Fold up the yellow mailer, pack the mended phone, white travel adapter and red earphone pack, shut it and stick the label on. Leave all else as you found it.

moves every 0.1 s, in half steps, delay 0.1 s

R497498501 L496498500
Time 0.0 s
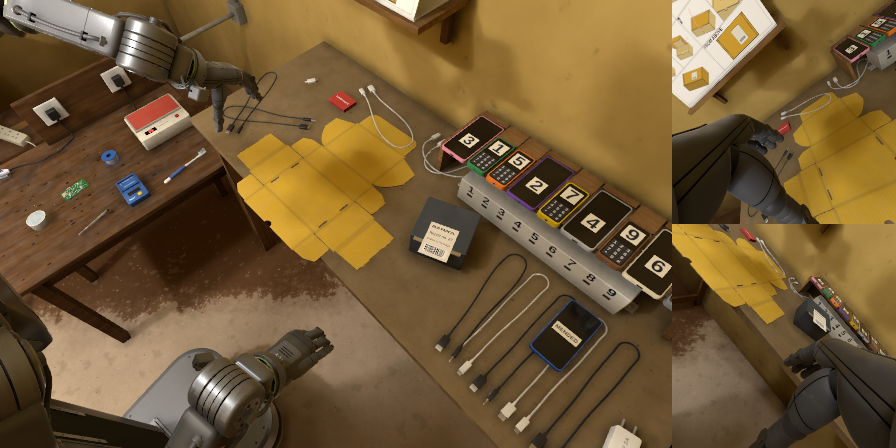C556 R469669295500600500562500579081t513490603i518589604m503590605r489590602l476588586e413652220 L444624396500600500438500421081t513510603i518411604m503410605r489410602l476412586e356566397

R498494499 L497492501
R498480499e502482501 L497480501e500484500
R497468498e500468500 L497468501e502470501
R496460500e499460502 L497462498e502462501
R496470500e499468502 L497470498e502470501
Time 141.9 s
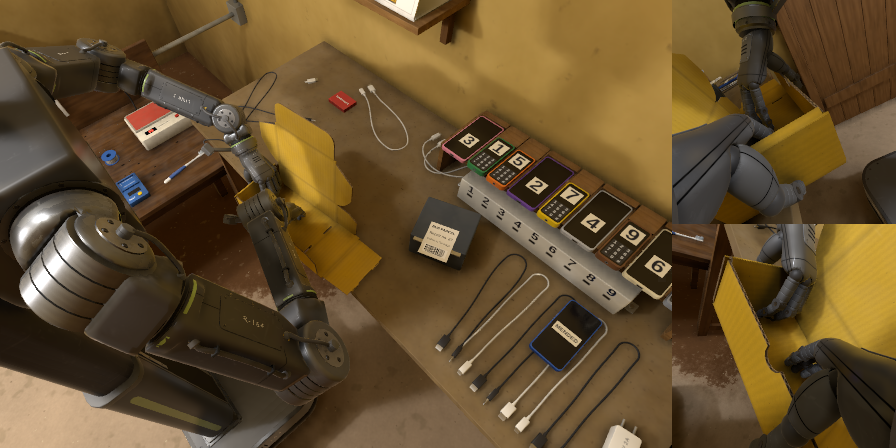C556 R452697375495599486522515596081t513493603i518589604m504590606r490590602l477588586e477647289 L435698402492596474425512566025t515479603i517441605m503442605r490442602l477442591e359627444

L493496502504498495500m500506500r500499500l500504500
Rt499501500 L492498506m500506500r500498500l500504500
L492502506t500495499i500503499m500501499r500501500l501500500
L492504506t501481495i500510497m501503497r500502499l501500500
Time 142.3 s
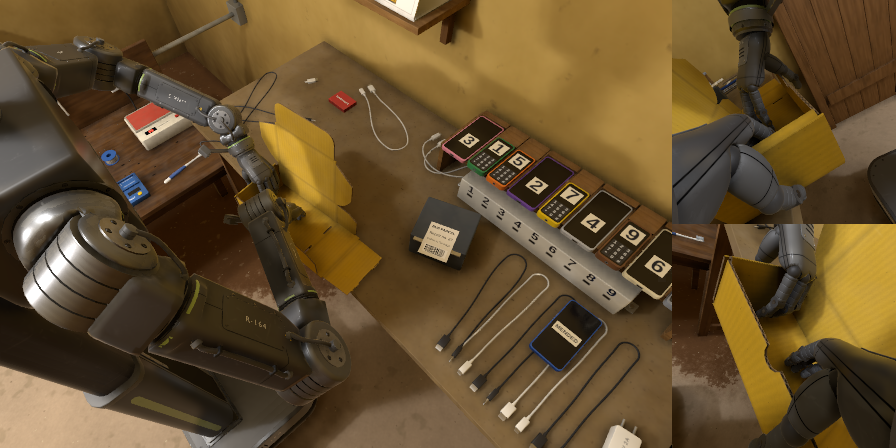C556 R452697375494599486522515597081t513493603i518589604m504590605r490590602l477588586e477647289 L434698402495597477425512565025t513481604i518440605m503447606r489443602l476448592e356626445

Rt499500500 L492504506t503469488i499516495m501507495r500504499l501501500
L493508505t504469486i499516495m501510496r500504499
L497512503t503473487
L499516502t504473486i500511496m500508497r500503500l500501500
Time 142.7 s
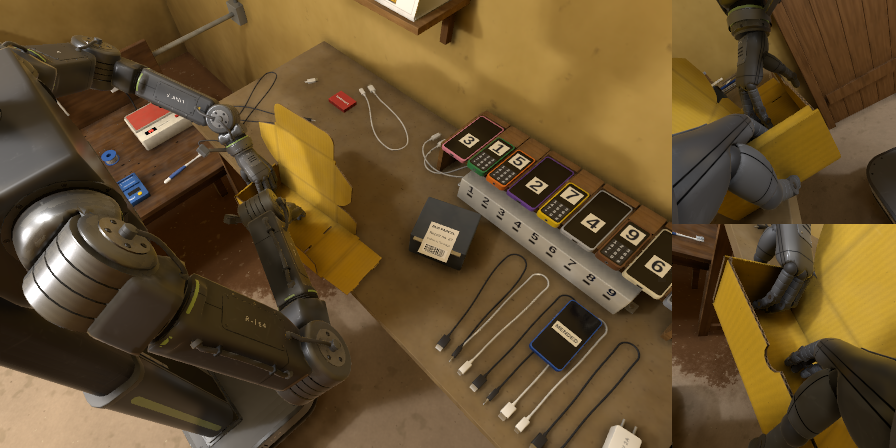C556 R452697375494599486522515597081t513493603i518589604m504590605r490590602l477588586e477647289 L433698403495597478425511566008t513471602i517450603m504450603r489447601l477448592e356626445

R494528492 L499518502t504472486i500512496m500509497l500501500
L499518502r500502500
Rm504488503 Lr500503499l501501500
Lt503472485m500507497l501501500
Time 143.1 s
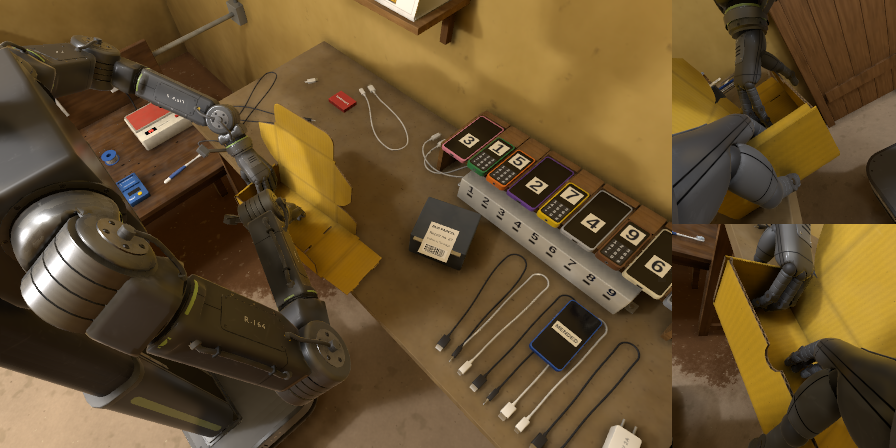C556 R452697375494599486522515597081t513493603i518589604m504591605r490590602l477588586e477647289 L433698403496598479426511566004t514470602i517453603m503453604r489450601l476449592e356626445

Ll501501500
Ll501501500
Rm504487504
hold
L499518502
L499522502
Rm504486504 L499526502
L499530502
hold
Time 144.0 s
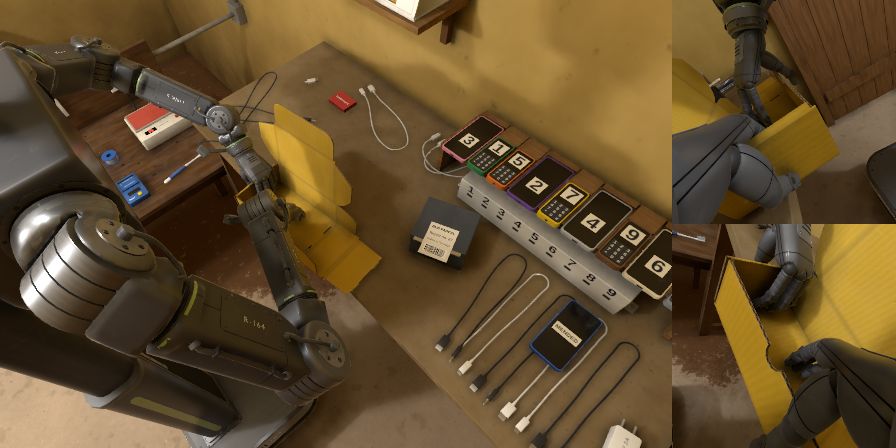C556 R452697375494599486521515597081t513493603i518589604m503591605r490590602l477588586e477647289 L433699403496598480426511567004t514469602i517453603m503453604r489451601l476451592e356626445

Rm504485504 L499530502
hold
Rm505484504
hold
Rm505483504
hold
hold
Rm505482504
hold
hold
Rm504481504
Rt501500500
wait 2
Rm505480504
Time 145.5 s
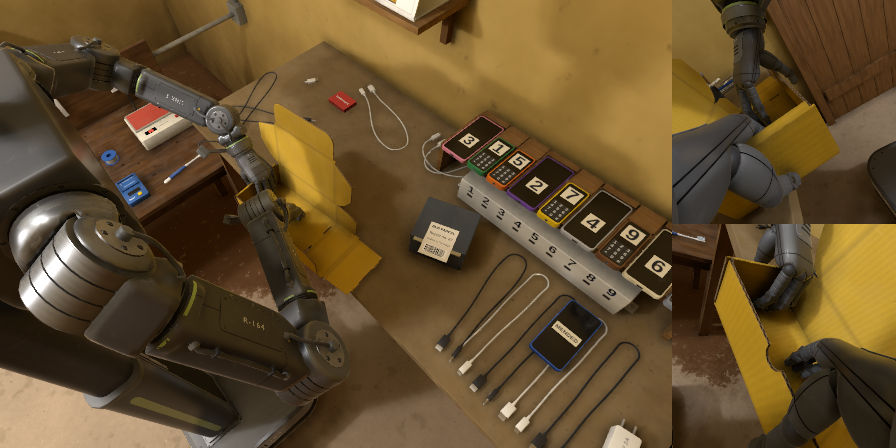C556 R452697375494599486521515597081t514493603i518589604m503591605r490590602l477588586e477647289 L434699404496598481427510567004t514469602i517453603m503453604r489452601l476451592e356626445

Rt499500500
hold
hold
hold
Rm504479503
hold
hold
hold
hold
Rm504479503
hold
Rt499500500m504478503
hold
hold
hold
hold
Rt499501500
Rm504477503
hold
hold
hold
hold
hold
hold
Rm504476503
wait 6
Rm504475502
hold
hold
Rt499500500
Rm502482503
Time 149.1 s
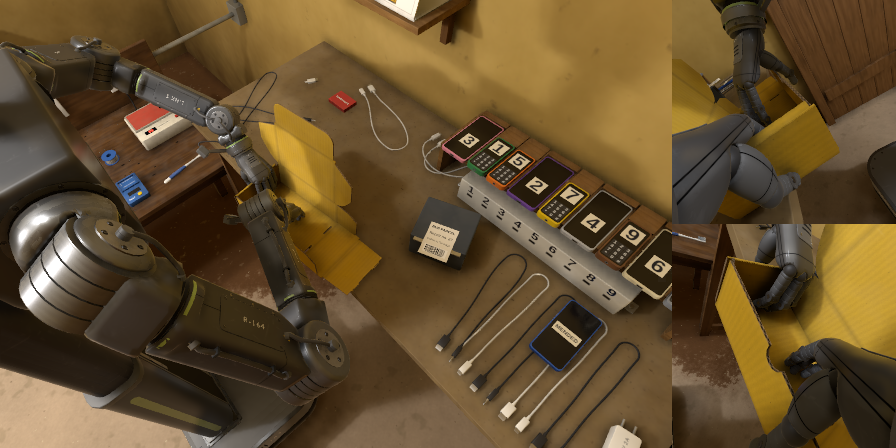C556 R452697375494599486521515597081t513494603i518589604m506584605r490590602l477588586e477647289 L434699404496598481427510567004t514469602i517453603m503453604r489452601l476451592e356626445

Rm502487503
Rm501491503
Rm501495503
Rm500498503
Rt501500500m500500503
Rm500503503
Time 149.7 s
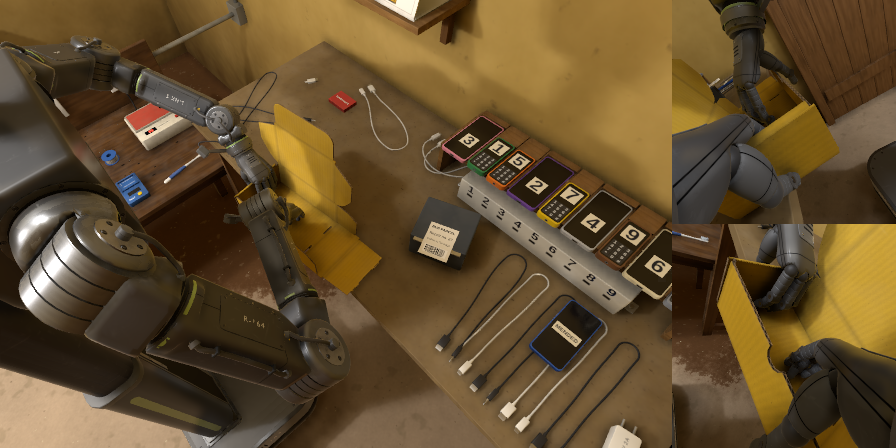C556 R451697375493599484520517597077t513494603i518589604m506578605r490590602l477588586e478647290 L434699404496598481427510567004t514469602i517453603m503453604r489452601l476451592e356626445

Rm500505503
Rm499508503
Rt500499501m499510503
Rt500497501m499512503
Rt500496501m498514502
Rm497516501
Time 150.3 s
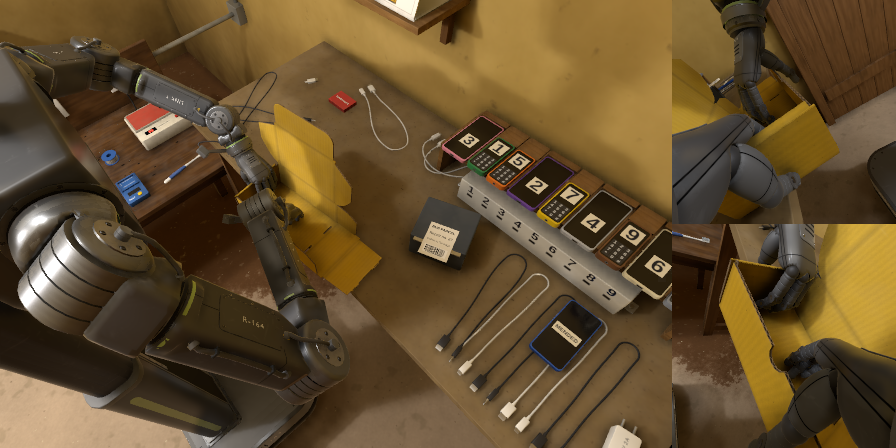C556 R451697375493599484520517597080t513492603i518589604m505579606r490590602l477588586e478647289 L433699404496598481427510567004t514469602i517453603m503453604r489452601l476451592e356626445

Rm497518500
Rm497520499
Rm497521498
Rm497522497
Rm497524496
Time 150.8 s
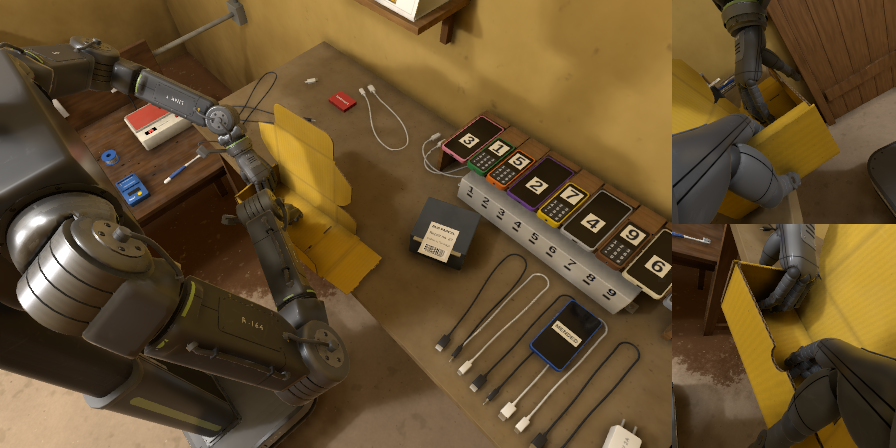C556 R451697374493599485520516597081t513490603i518589604m504580607r490590602l477588586e478647289 L433699404496598481426510567004t514469602i517453603m503453604r489452601l476451592e356626445

Rm497524496
Rm497525496
Rm497525495
Rm497526494
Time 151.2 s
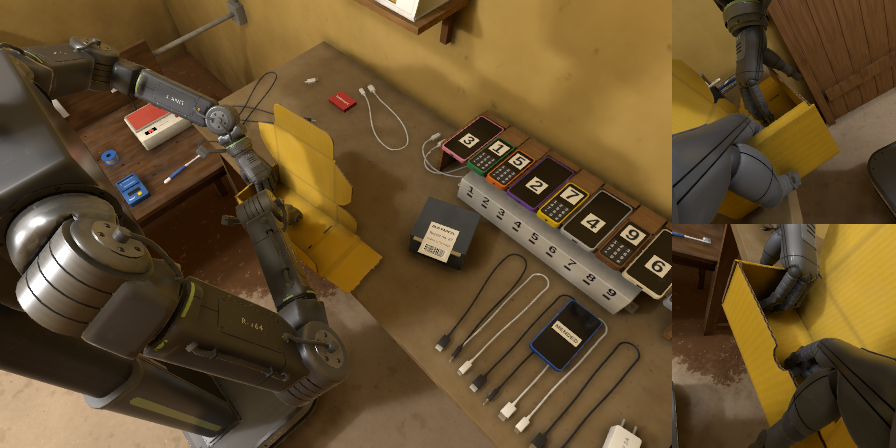C556 R451697374493599484520517597081t513489603i518589604m503583606r490590602l477588586e478647289 L433699404496598480426511567003t514469602i517453603m503453604r489452601l476451592e356626445

Rm497526494 Ll501501500
Rm498526494
L498530499t501480491i500507497m501504498
Rm500513498 L498532499t500486494i500505498m501503499r500499501
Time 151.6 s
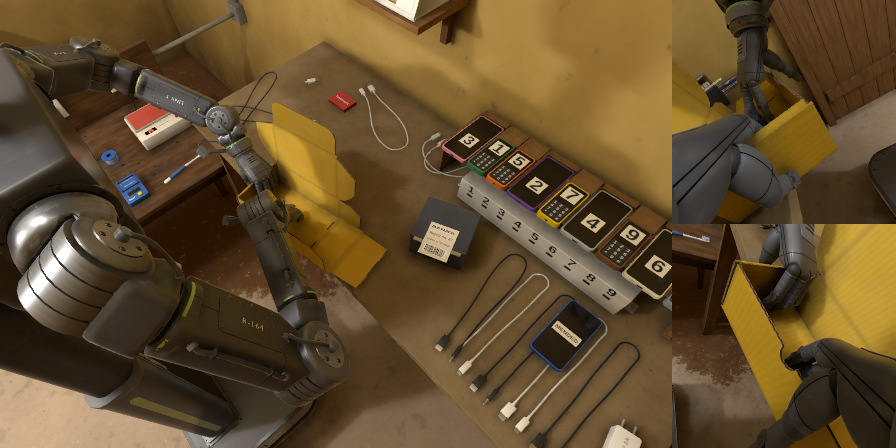C556 R451697374493599485520516597081t513489603i518589604m501597602r490590602l477588586e478647289 L434699404497598480426511566003t515468602i517452603m503453604r489452600l475452592e356626445

Rm501509500 Lt500489497i500503499m501502500
Rm502504501 Lt499492498i500501500m500501500
Rm503499503 Lt499494499i499500500
Rm503493504r499500500 Lt499495498i500499500m500500501
Rm503490505 Lt499495499m500499501l502499500
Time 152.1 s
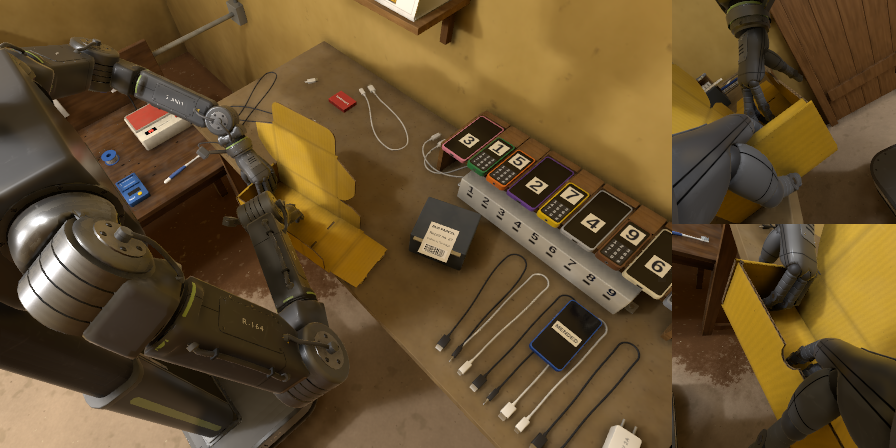C556 R451698374493599485520516597081t513489603i518589604m501607600r490590602l477588586e477647289 L434699404498598480426512566006t515470603i517451604m504453603r489451601l475452592e356626445

Rm503486506 Lt499496499
Rm504483507 Li500499500
Rm504480507 Lt499496499i500499501r500499501
Ri500499500m504478508
Rm504475508 Lt499497499
